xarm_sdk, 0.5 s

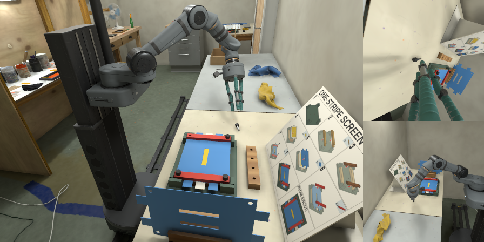R 609 49 92, 15 -59 -79, 91 -24 35, 29. Base. Camera 583 -860 572, -22 83 -52, 97 22 -7
arm.set_servo_cartesian([609.2, 49.0, 91.8, 156.1, 29.9, 62.9])
arm.set_gripper_position(191)
base.move(0.0, 0.0, 0.0)

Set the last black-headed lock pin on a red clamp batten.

arm.set_servo_cartesian([612.8, 40.7, 47.5, 152.7, 37.5, 66.9])
